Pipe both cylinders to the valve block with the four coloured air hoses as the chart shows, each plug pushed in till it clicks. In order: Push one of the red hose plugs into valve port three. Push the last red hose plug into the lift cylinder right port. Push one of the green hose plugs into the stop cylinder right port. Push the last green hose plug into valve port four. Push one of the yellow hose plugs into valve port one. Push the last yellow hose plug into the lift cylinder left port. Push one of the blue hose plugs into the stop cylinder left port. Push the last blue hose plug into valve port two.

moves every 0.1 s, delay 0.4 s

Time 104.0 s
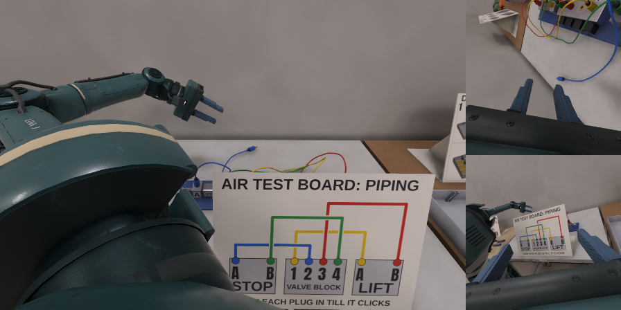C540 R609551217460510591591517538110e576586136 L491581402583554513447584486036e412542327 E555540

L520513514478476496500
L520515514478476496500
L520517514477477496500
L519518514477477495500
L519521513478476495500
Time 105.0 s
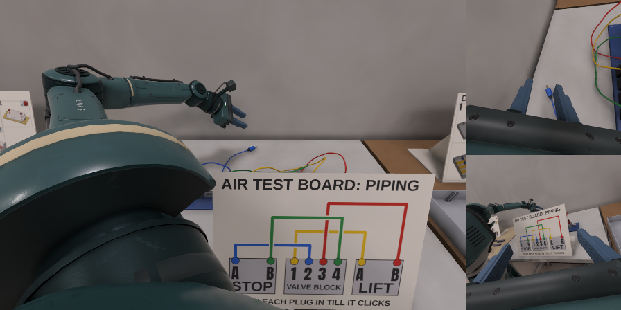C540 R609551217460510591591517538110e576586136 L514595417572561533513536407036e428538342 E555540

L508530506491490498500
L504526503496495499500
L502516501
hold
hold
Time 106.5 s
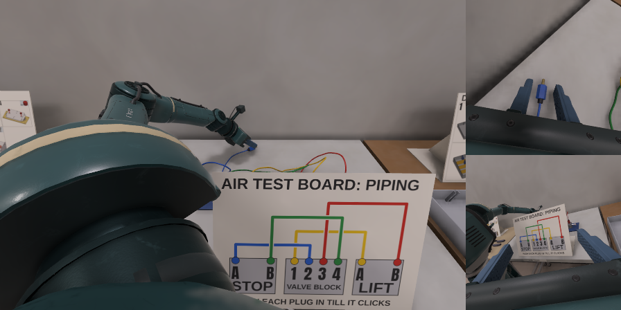C540 R609551217460510591591517538110e576586136 L522625422564568535548500412036e447548351 E555540

hold
L500500500500500501464
hold
hold
hold
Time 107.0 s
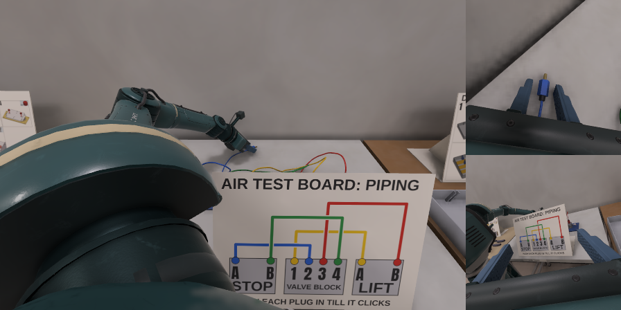C540 R609551217460510591591517538110e576586136 L522629422564568535548500412036e449552352 E555540

hold
hold
L500497500
L500484500e492494498
L500468500e485487496
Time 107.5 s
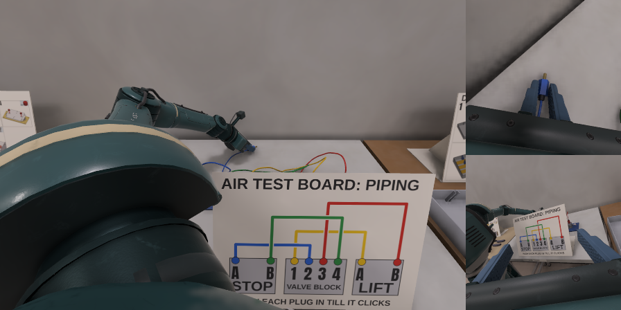C540 R609551217460510591591517538110e576586136 L522629422564569535548501412017e449551352 E555540

L500454500
L501445500
L500445500
L500450501
L500468501
hold
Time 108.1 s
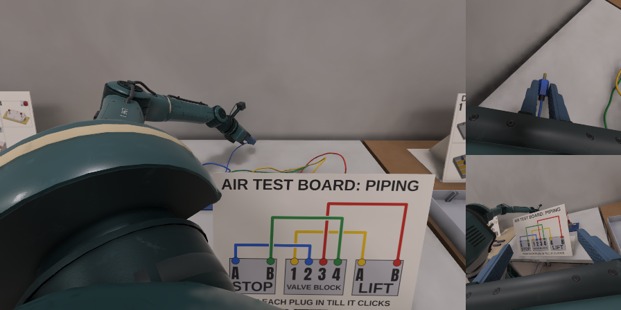C540 R609551217460510591591517538110e576586136 L522617422564569535548501412017e444547350 E555540

hold
hold
hold
hold
L502489492507507502500
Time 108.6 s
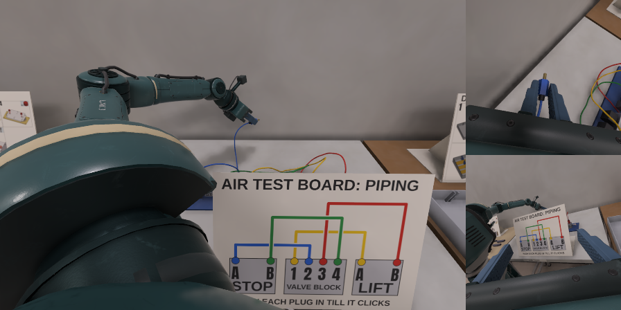C540 R609551217460510591591517538110e576586136 L521597422564569535548500412017e438541348 E555540

L502479484515515504500
L502477478520520505500
L502482474521523505500
L503485473522524505500
L503488474522524506500
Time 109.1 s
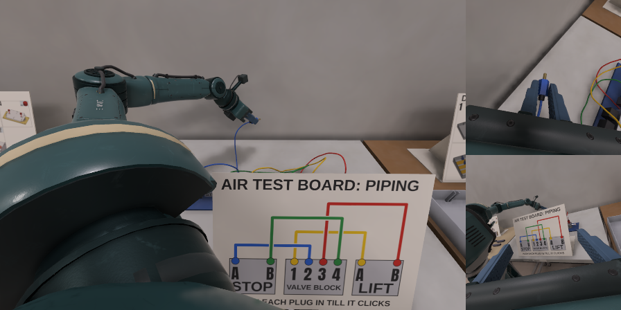C540 R609551217460510591591517538110e576586136 L522594420565567535541508409017e437541347 E555540

L503489475523524506500
L502490476523524506500
L502491476523524506500e487501492
L502491477523524506500
L502492478523524506500
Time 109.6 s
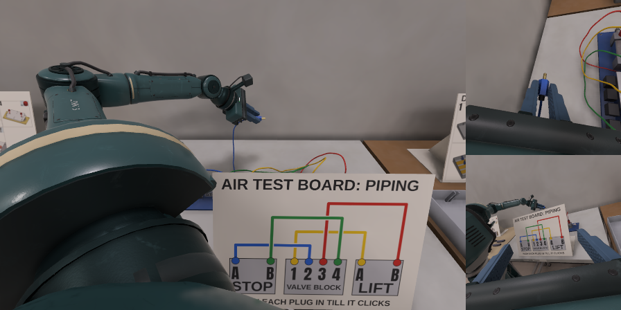C540 R609551217460510591591517538110e576586136 L523586407572561533500548412017e428537342 E555540

L501493477523525507500
L502493477523525507500
L501493478523524506500
L501494478523524506500
L501495478523525506500
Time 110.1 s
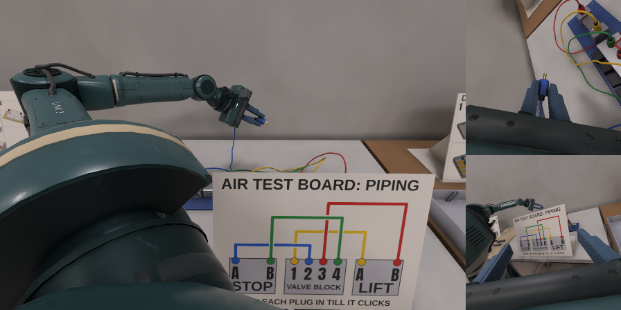C540 R609551217460510591591517538110e576586136 L524581394578557526460577450017e421537337 E555540

L501495477523525506500
L501496477524524506500
L500497477524524506500
L500499476523524506500
L500501476523524506500e497503498
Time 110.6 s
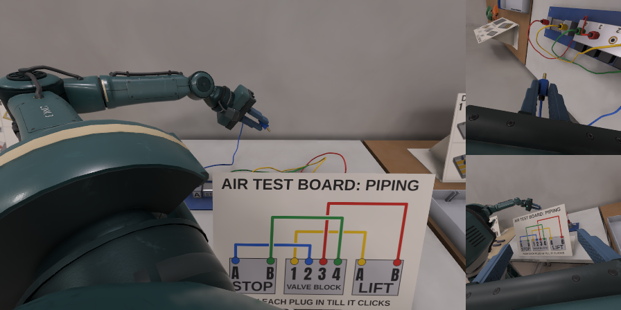C540 R609551217460510591591517538110e576586136 L525577382580558515440580509017e418537333 E555540

L500503475523524506500e496503497
L500508476523524507500e498502499
L499513477523524507500e499500500
L499519479523524506500
L499524482522524506500
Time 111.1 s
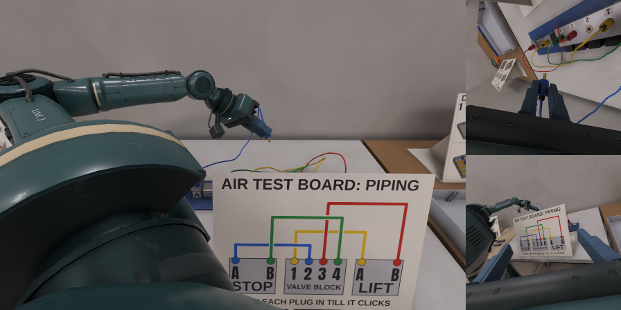C540 R609551217460510591591517538110e576586136 L525577369577563507449555566017e416538331 E555540

L499530486521523506500
L499533490519520505500
L499534493513513503500
L499533495
L499529498501501501500
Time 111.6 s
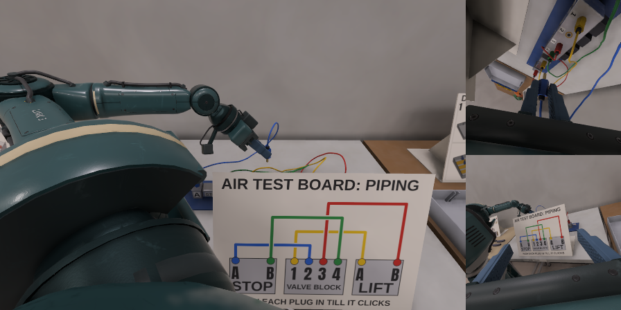C540 R609551217460510591591517538110e576586136 L525587358571571503482515597017e415538331 E555540

L500523499
L500513500
hold
hold
hold
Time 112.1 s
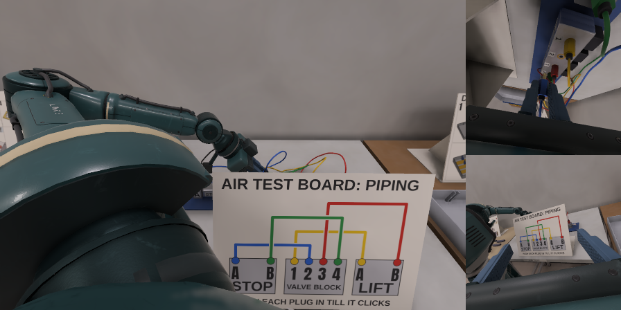C540 R609551217460510591591517538110e576586136 L524604355568573503498498600017e419537334 E555540

hold
L499506508501500498500
L499512515501500497500
L499513516501500498500
L499511513
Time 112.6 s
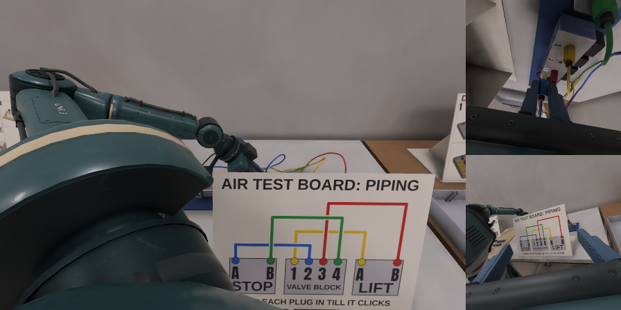C540 R609551217460510591591517538110e576586136 L524606355568573503497499600017e420537335 E555540

L499510507
L500509503
L500508501
L499508500
L499508499
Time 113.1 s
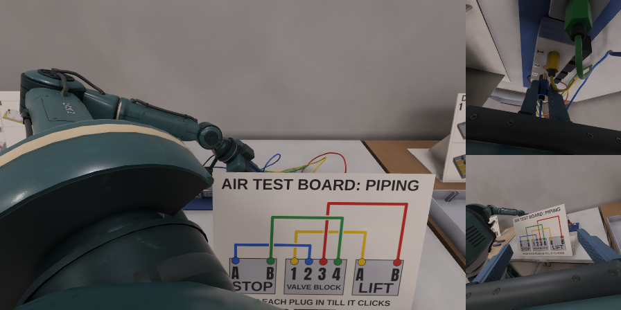C540 R609551217460510591591517538110e576586136 L524611361570571504497497600017e422538337 E555540

L500507499
L499506499
hold
hold
L499507500
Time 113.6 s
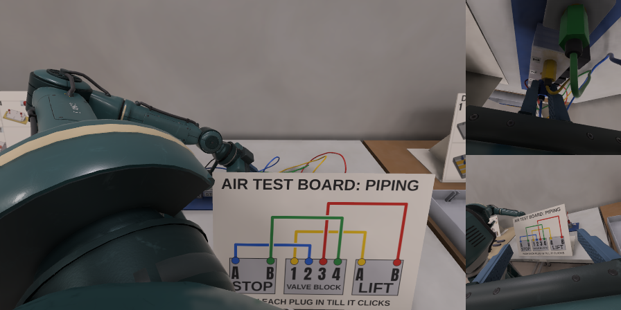C540 R609551217460510591591517538110e576586136 L524615362570571504497496600017e424538339 E555540

L499511500
L499512500
L499513500
hold
L498511500
hold
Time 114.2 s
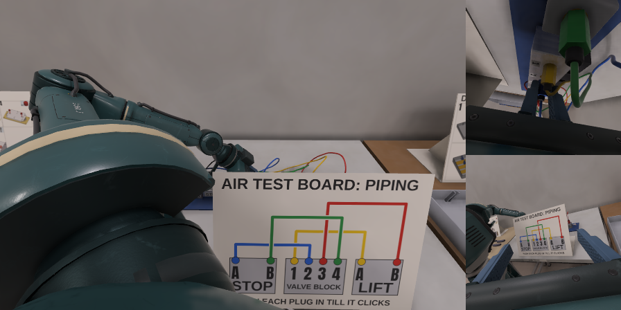C540 R609551217460510591591517538110e576586137 L525616362570571504497496600017e425539340 E555540

hold
L499504500
L499499500
L499498500
hold
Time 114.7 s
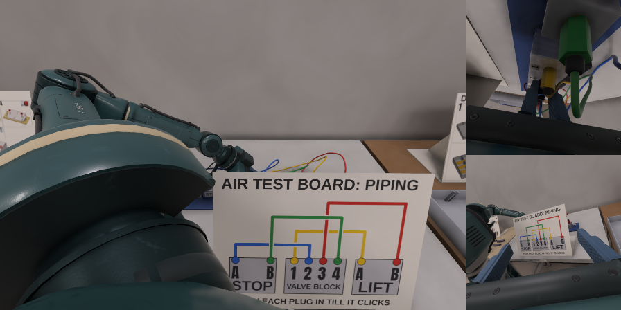C540 R609551217460510591591517538110e576586137 L525617362571570505497496600017e425539340 E555540

hold
hold
L499498500500500499515
L499498500500500499512
hold
hold
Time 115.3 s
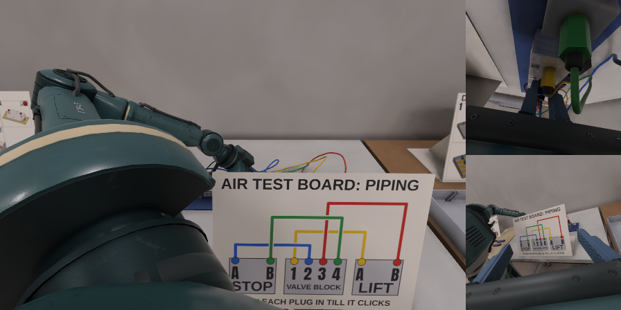C540 R609551217460510591591517538110e576586136 L524617362569572504498497600017e425539340 E555540

L500499500500500500507
L493491499e489500492
L485481499e480499483
L481470500e475497477
L481463500500502501500e477498476
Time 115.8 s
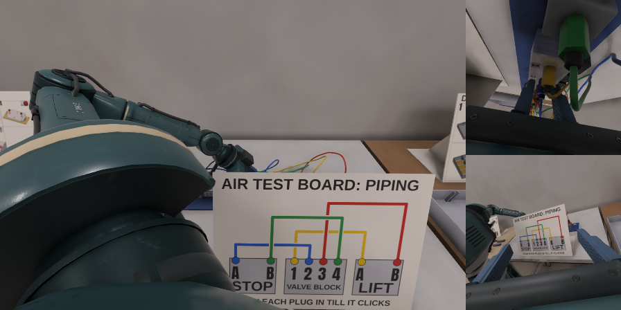C540 R609551217460510591591517538110e576586136 L524617362570571504498497600029e425539339 E555540

L486460502501510506500
L492459505502518511540
L500463510502522514540
L507469515503523515540
L513477521503523515540
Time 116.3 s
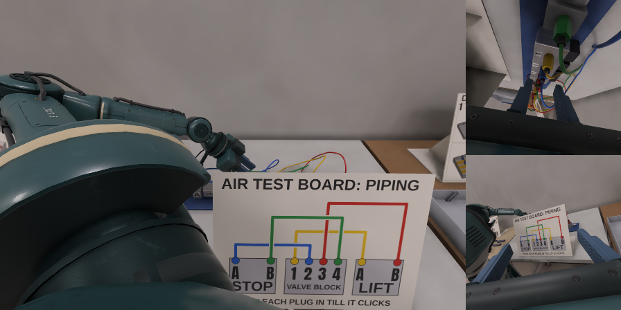C540 R609551217460510591591517538110e576586136 L517605362569572503498497600036e415538330 E555540

L516485526503521514540
L517496526502517511540
L516504523502512508535
L512512517501506505500
L507516510
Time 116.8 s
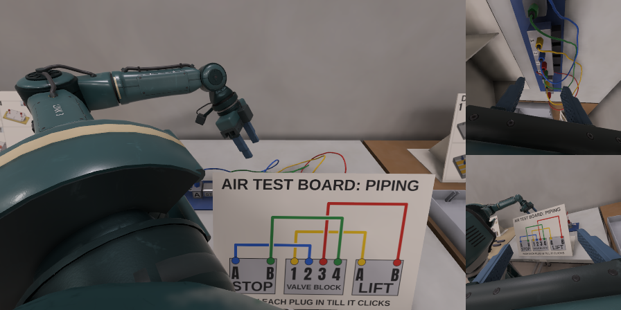C540 R609551217460510591591517538110e576586136 L517587368547587485536496593066e425538340 E555540

L503512504
hold
hold
hold
hold
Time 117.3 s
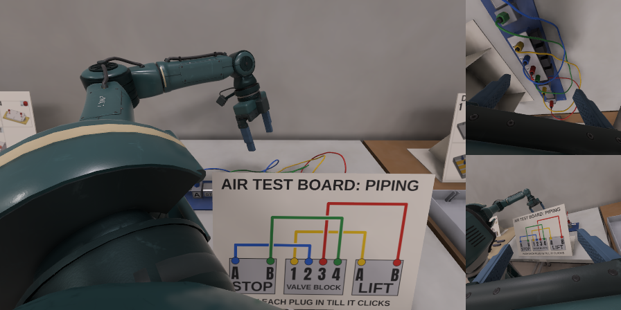C540 R609551217460510591591517538110e576586136 L523589378532592479553501585110e442539350 E555540

hold
hold
hold
hold
hold
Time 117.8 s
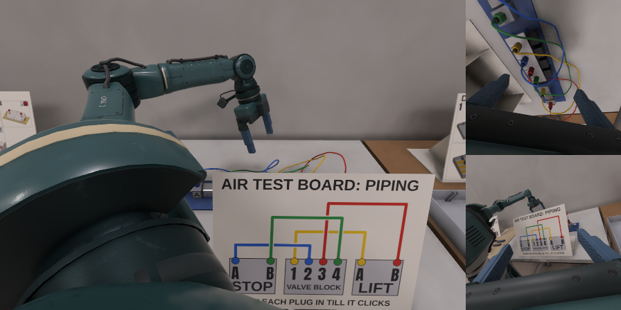C540 R609551217460510591591517538110e576586136 L524590378532592479553500585110e442539350 E555540

hold
hold
hold
hold
hold
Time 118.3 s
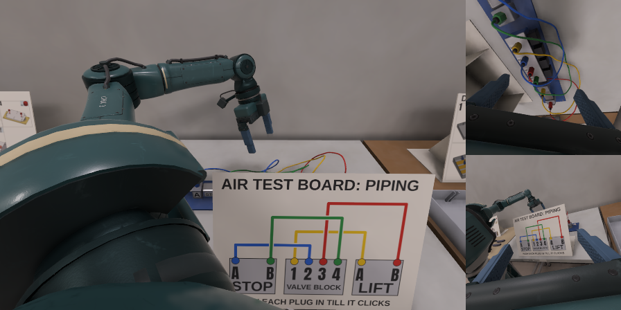C540 R609551217460510591591517538110e576586136 L524590378532592479553500585110e442539350 E555540

done
